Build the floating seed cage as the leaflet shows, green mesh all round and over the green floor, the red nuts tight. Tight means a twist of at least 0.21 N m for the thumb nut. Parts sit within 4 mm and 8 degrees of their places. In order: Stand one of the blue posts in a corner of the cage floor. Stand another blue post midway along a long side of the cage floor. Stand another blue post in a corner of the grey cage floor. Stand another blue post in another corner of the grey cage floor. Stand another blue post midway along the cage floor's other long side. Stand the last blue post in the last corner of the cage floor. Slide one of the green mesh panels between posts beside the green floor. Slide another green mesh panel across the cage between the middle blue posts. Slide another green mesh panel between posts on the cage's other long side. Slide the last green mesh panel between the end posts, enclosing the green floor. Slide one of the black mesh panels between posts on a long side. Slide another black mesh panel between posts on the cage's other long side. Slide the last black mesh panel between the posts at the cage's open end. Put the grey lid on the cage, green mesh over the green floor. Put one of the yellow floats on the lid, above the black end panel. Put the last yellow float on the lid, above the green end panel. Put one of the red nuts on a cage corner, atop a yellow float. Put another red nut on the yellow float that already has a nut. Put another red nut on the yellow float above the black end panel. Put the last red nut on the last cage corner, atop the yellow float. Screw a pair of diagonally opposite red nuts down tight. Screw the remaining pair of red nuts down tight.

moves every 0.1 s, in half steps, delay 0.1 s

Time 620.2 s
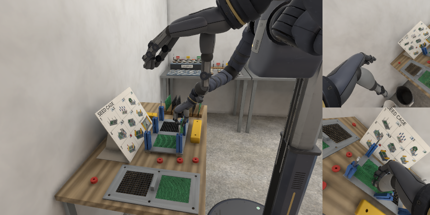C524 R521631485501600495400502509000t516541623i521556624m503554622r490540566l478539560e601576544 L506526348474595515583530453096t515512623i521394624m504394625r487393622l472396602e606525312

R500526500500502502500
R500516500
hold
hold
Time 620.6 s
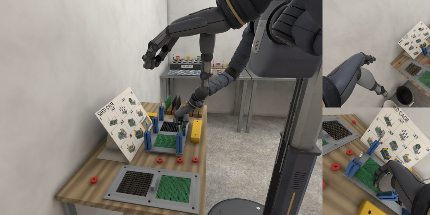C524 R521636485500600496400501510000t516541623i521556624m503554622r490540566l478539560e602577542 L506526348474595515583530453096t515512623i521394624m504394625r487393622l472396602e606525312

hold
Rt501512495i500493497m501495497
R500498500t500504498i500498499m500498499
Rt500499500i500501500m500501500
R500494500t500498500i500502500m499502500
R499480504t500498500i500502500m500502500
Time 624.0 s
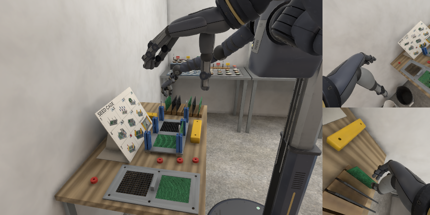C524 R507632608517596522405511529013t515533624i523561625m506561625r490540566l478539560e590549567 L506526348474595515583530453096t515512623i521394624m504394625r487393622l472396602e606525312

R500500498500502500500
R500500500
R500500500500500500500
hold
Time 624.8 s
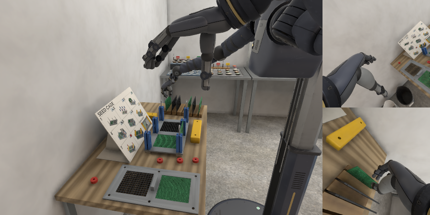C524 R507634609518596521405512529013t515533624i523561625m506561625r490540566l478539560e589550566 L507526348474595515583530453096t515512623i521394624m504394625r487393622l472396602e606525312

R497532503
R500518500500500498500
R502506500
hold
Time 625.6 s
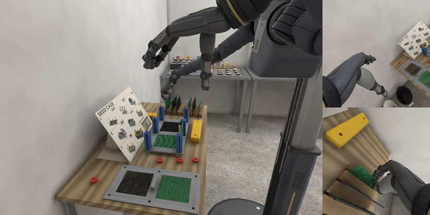C524 R506639609520596521405514529013t515533624i523561625m506561625r490540566l478539560e582552561 L506526348474595515583530453096t515512623i521394624m504394625r487393622l472396602e606525312

hold
Rt502512498i498491497m499492496
Rt502514495i499492496m500492495
Rt502516494m500492495
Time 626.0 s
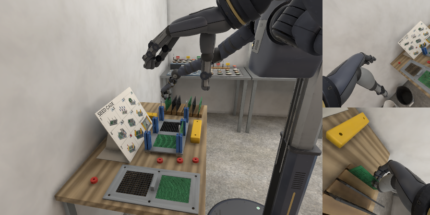C524 R507639609520596521405514529000t516539624i521554623m505554622r490540566l478539560e582552561 L506526348474595515583530453096t515512623i521394624m504394625r487393622l472396602e606525312

Ri499492496m500492495
Ri499492496
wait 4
R498498500
hold
hold
R498482500
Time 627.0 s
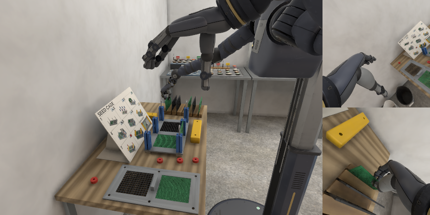C524 R506639609521596521405514529000t516540624i521554622m504553621r490540566l478539560e582552561 L506526348474595515583530453096t515512623i521394624m504394625r487393622l472396602e606525312

R498466500
R500452502
R502440500
R502420502
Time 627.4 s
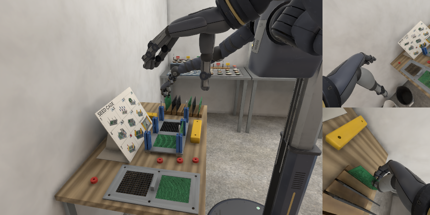C524 R506633609520596521405514529000t516540624i521554622m504553621r490540566l478539560e586550565 L506526348474595515583530453096t515512623i521394624m504394625r487393622l472396602e606525312

R500404500e534454540
R500396500
R501394496500498498500
R500396482498490500500
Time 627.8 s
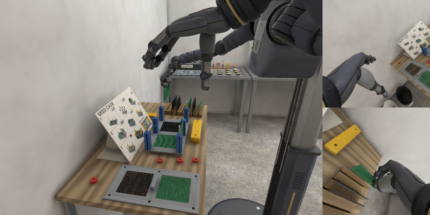C524 R506613609520596521405514529000t516540624i521554622m504552620r490540566l478539560e593541573 L506526348474595515583530453096t515512623i521394624m504394625r487393622l472396602e605525312

R500402465498480500500
R501422451500470500500
R501442442500464500500
R499458434498464500500
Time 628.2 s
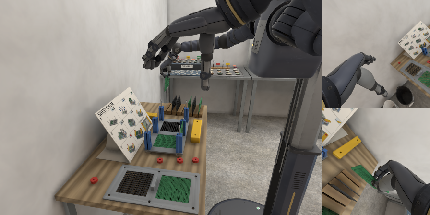C524 R506593602517596524402513515000t516540624i521554622m504552620r490540566l478539560e600533578 L506526348474595515583530453096t515512623i521394624m504394625r487393622l472396602e605525312

R501470430498464500500
R500480426498464500500
R502484426498464500500
R501488424498464500500
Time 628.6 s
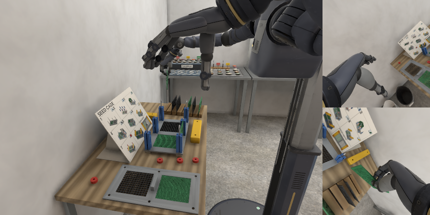C524 R506585587509596527402513488000t516540624i521554622m504552620r490540566l478539560e604530580 L506526348474595515583530453096t515512623i521394624m504394625r487393622l472396602e605525312

R501492422498464498500
R501498422496464499500
R499500424496462501500
R499500424498462500500e491502498
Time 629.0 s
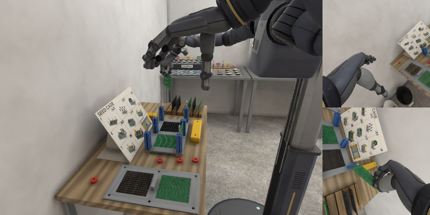C524 R506583570502596527409513461000t516540624i521554622m504552620r490540566l478539560e604530580 L506526348474595515583530453096t515512623i521394624m504394625r487393622l472396602e605525312

R499500424498464500500e485502497
R499498424498464500500
R501500422498464500500
R501502424498464500500
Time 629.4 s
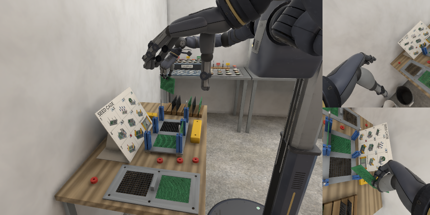C524 R505583553494597525423512437000t516540624i521554622m504552620r490540566l478539560e602532579 L506526348474595515583530453096t515512623i521394624m504394625r487393622l472396602e605526312

R501504424498464498500
R499508424498464498500
R500514426498464500500
R500520428498464500500
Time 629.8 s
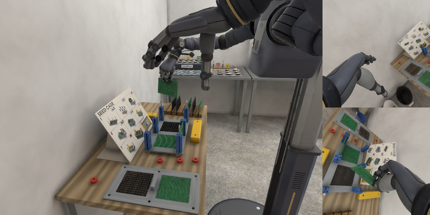C524 R505584536487597522444511418000t516540624i521554622m504552620r490540566l478539560e596535576 L506526348474595515583530453096t515512623i521394624m504394625r487393622l472396602e605526312

R501524430498464498500
R501534432498464498500
R500544438500464500500
R500564447500468500500
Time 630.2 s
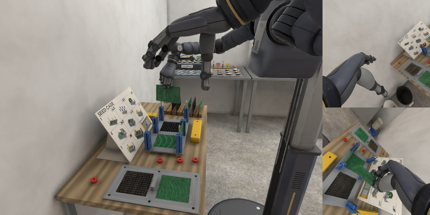C524 R505590520482597516468510406000t516540624i521554622m504552620r490540566l478539560e589541571 L506526348474595515583530453096t515512623i521394624m504394625r487393622l472396602e605526312

R500576457498474498500
R500570473498482498500
R500552490
R502530498
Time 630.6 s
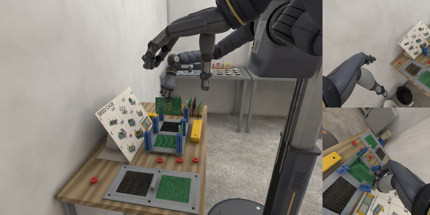C524 R505605511480597512488509401000t516540624i521554622m504552620r490540566l478539560e584549565 L506526348474595515583530453096t515512623i521394624m504394625r487393622l472396602e605526312

hold
hold
hold
hold
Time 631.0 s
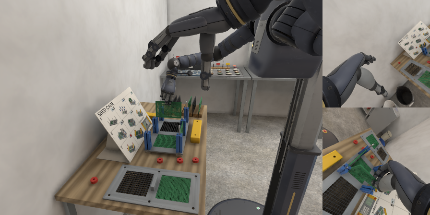C524 R505609510480597511489509401000t516540624i521554622m504552620r490540566l478539560e584550564 L506526348474595515583530453096t515512623i521394624m504394625r487393622l472396602e605526312

R500506500508500498500
R500510500514502497500
R500510498514504497500
R499508496512504499500
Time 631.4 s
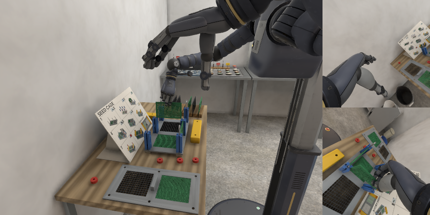C524 R505610511482597518488516402000t516540624i521554622m504552620r490540566l478539560e583550563 L506526348474595515583530453096t515512623i521394624m504394625r487393622l472396602e605526312

R500504498508502500500
hold
hold
hold
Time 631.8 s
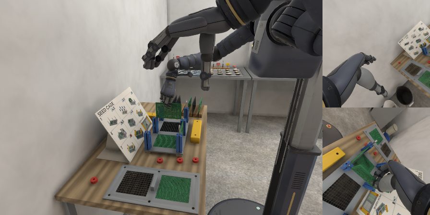C524 R505611511482596523486520403000t516540624i521554622m504552620r490540566l478539560e581550563 L506526348474595515583530453096t515512623i521394624m504394625r487393622l472396602e605526312

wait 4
R502500500
hold
R502500500
hold
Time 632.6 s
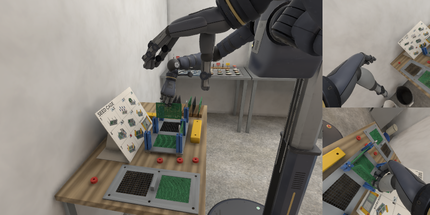C524 R505611511482596523486520403000t516540624i521554622m504552620r490540566l478539560e581550563 L506526348474595515583530453096t515512623i521394624m504394625r487393622l472396602e605526312

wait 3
R502502498
R502504498
R500508500
R500510500
R500510500
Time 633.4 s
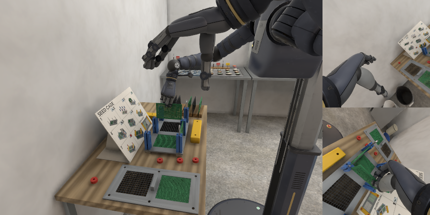C524 R505612510482596523486520403000t516540624i521554622m504552620r490540566l478539560e581551562 L506526348474595515583530453096t515512623i521394624m504394625r487393622l472396602e605526312

R500506500
hold
hold
R500514500
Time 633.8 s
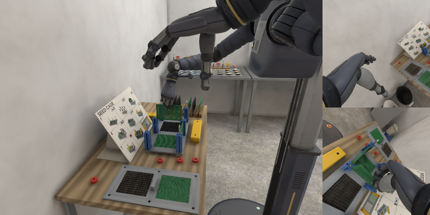C524 R505614510482596523487520403000t516540624i521554622m504552620r490540566l478539560e581551562 L506526348474595515583530453096t515512623i521394624m504394625r487393622l472396602e605526312

R500528500
R500538500e498506492
R500542500
R500542500
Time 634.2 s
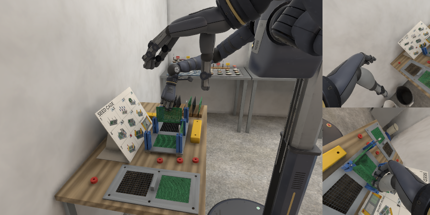C524 R505619510482596523487520403000t516540624i521554622m504552620r490540566l478539560e581553561 L506526348474595515583530453096t515512623i521394624m504394625r487393622l472396602e605525312

R502544500
R500542500500500500500
R500542500
R500538502
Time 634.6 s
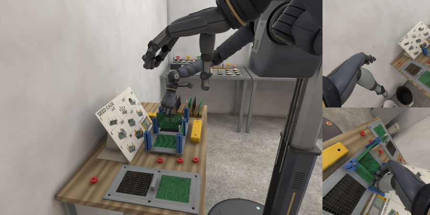C524 R505628510483596523487520403000t516540624i521554622m504552620r490540566l478539560e581556558 L506526348474595515583530453096t515512623i521394624m504394625r487393622l472396602e606525312

R500534500500500500500
R500526500
R500516500
hold
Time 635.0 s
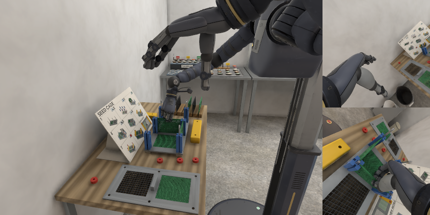C524 R505636510483596523487520403000t516540624i521554622m504552620r490540566l478539560e581559555 L506526348474595515583530453096t515512623i521394624m504394625r487393622l472396602e606525312

hold
hold
hold
Re508516490
Re518532480
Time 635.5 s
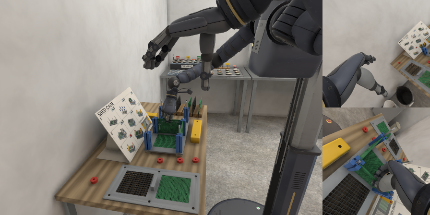C524 R505637510483596523487520403000t516539624i521554622m504552620r490540566l478539560e581559555 L506526348474595515583530453096t515512623i521394624m504394625r487393622l472396602e606525312

Re520538473
Re520538469
Re519538465
Re518538461
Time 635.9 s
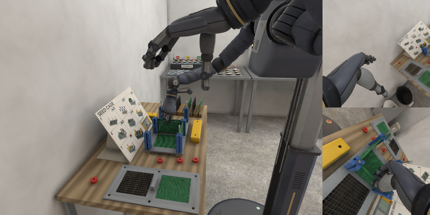C524 R505637510483596522487520403000t516539624i521554622m504552620r490540566l478539560e585566549 L506526348474595515583530453096t515512623i521394624m504394625r487393622l472396602e606525312

Re515536460
Re513534456
Re511530457
hold
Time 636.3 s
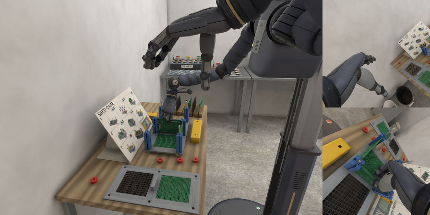C524 R505637510483596522487520403000t516539624i521554622m504552620r490540566l478539560e589574541 L506526348474595515583530453096t515512623i521394624m504394625r487393622l472396602e606525312

hold
hold
Rt501512496i500494498
R500500500t500504499i500498499m500498499
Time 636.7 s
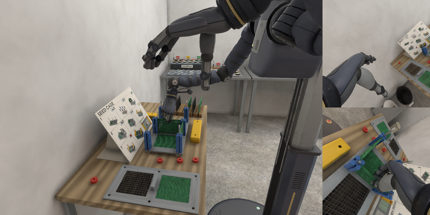C524 R505637510483596523487520403000t516539624i521554622m504552620r490540566l478539560e590576538 L506526348474595515583530453096t515512623i521394624m504394625r487393622l472396602e606525312

R500498500t500499500i500501500m500501500
R500494500t500498500i500502500m500502500
R500480502500502500500e502502500
R501462506500504500500
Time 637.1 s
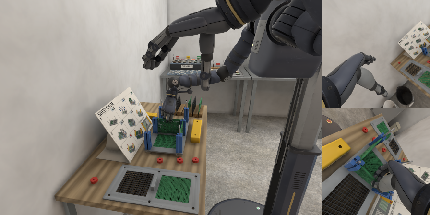C524 R505636510483596523486521403003t516537624i521556623m504554620r490540566l478539560e590576538 L506526348474595515583530453096t515512623i521394624m504394625r487393622l472396602e606525312

R508444519498514498500
R516432533497524497500t500499500m500499500
R520438545497530497500t499496500i501502501m501503502
R524454552495534497500i502503502m501505504
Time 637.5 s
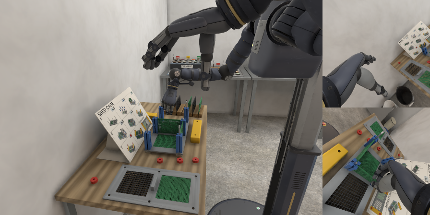C524 R508623515487596523474519405003t516536624i521556623m504554620r490540566l478539560e593575542 L506526348474595515583530453096t515512623i521394624m504394625r487393622l472396602e605525312

R527468555495536497500t499497500i502503502m502506504
R525476558496536499500i501503501
R526482560496536499500i501502501m501502501
R529488563495536497500
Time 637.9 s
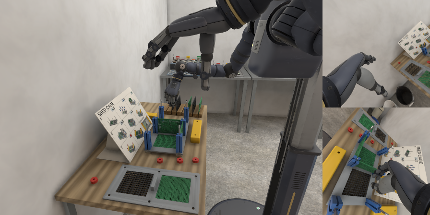C524 R514616528495597522450517415012t515533624i523560625m506560625r490540566l478539560e602573548 L506526348474595515583530453096t515512623i521394624m504394625r487393622l472396602e605525312

R531492563496536499500m500501500e545498510
R531496563494536499500
R531498563494536499500
R529500563496536499500
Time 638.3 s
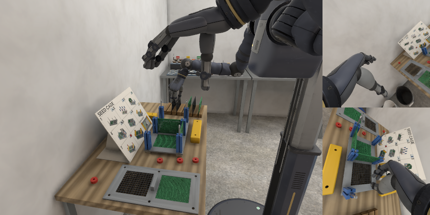C524 R521614542501598518428513432013t515533624i524561625m506561625r490540566l478539560e612573551 L506526348474595515583530453096t515512623i521394624m504394625r487393622l472396602e605525312

R529500563496536501500
R531500563496536501500
R531500563496536501500
R531500563496534501500
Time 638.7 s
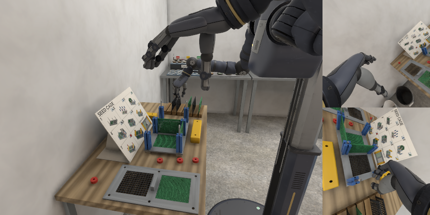C524 R527614555505599513412511453013t515533624i524561625m506561625r490540566l478539560e621571552 L506526348474595515583530453096t515512623i521394624m504394625r487393622l472396602e605525312

R531502563494534501500e531500493
R531502563494536501500
R531504563497536503500
R531506563497536503500
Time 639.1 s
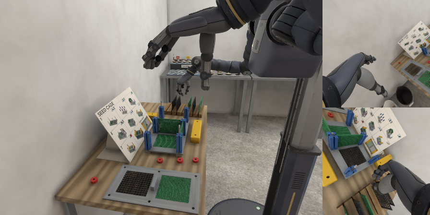C524 R534615569507599507403508478013t515533624i524561625m506561625r490540566l478539560e628571551 L506526348474595515583530453096t515512623i521394624m504394625r487393622l472396602e606525312

R531510563497536503500
R531512563497534503500
R530518561497534503500
R530524559497536505500
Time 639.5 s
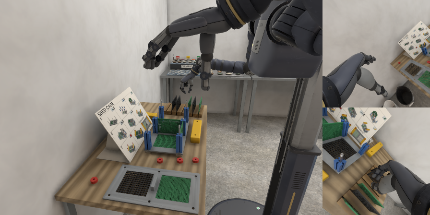C524 R541617583505600502400505505013t515533624i524561625m506561625r490540566l478539560e633571550 L506526348474595515583530453096t515512623i521394624m504394625r487393622l472396602e606525312

R530538559499534504500
R527552555498528502500
R519554539498518502500
R511548520500508500500
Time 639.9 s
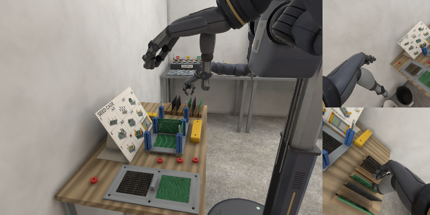C524 R547626595503600499404503528013t515533624i524561625m506561625r490540566l478539560e635573546 L506526348474595515583530453096t515512623i521394624m504394625r487393622l472396602e606525312

R503528505
R500510500
hold
hold
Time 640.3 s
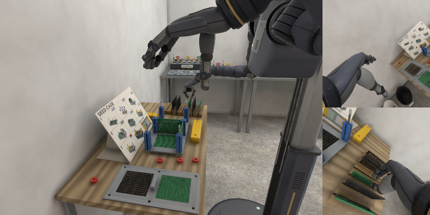C524 R548632596503600499405503530013t515533624i524561625m506561625r490540566l478539560e633574545 L506526348474595515583530453096t515512623i521394624m504394625r487393622l472396602e606525312

hold
hold
R498514500500500502500
R498528500
R500534500500500502500
